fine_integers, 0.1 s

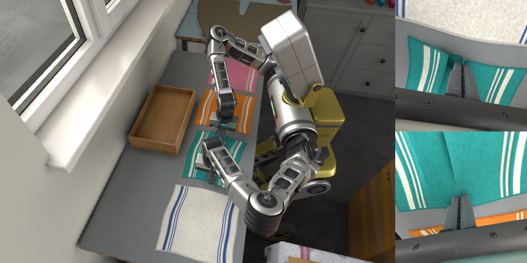R 288 -21 14, 0 0 -100, 96 -27 0, 2. L 345 184 14, 0 0 -100, 96 -27 0, 2. Base. Camera 392 681 931, 0 -62 -78, -100 0 0
28800,-2080,1369,-25025,-18926,18,230,34508,18443,1410,25048,18951,17,242,0,0,0

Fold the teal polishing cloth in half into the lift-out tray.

28804,-2180,1368,-25020,-18929,50,0,34513,18542,1309,25054,18933,3,0,-22,2,1
